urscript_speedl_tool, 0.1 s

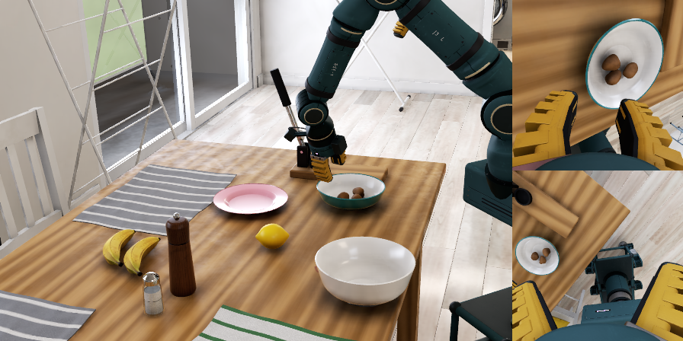R 427 366 1895, 0 100 0, 91 0 41, 87. L 162 629 1602, 27 90 33, 57 -43 71, 42. Camera 770, -1 37 93, 100 4 0

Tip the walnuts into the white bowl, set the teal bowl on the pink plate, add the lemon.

speedl(in_tool([0.000, -0.001, 0.000, 0.00, 0.00, 0.00]), a=5) # right
rq_move(1) # right
speedl(in_tool([0.017, -0.026, 0.055, -0.17, 0.05, -0.09]), a=5) # left
rq_move(138) # left
